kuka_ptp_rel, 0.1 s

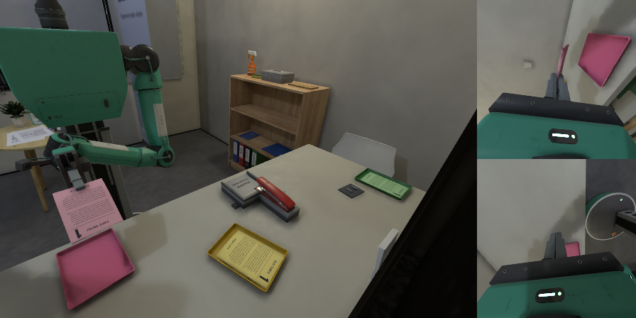R joints 75 55 -68 101 83 -101 134, 589 -334 1070, 0 0 -100, -100 0 0, 0. L joints 15 -1 -69 114 -61 -86 -31, 470 -85 1016, 98 7 -17, -17 -1 -99, 3. Torso joints 710. Base. Camera 1061 -67 1361, -66 57 -49, 64 77 4

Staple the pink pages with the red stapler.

R: PTP_REL {A1 -0.03, A2 0.06, A3 0.01, A4 0.02, A5 0.00, A6 0.03, A7 -0.04}
R: GRIP(5.0)
L: PTP_REL {A1 0.27, A2 -0.07, A3 -0.11, A4 -1.47, A5 0.29, A6 0.37, A7 1.28}
L: GRIP(0.0)
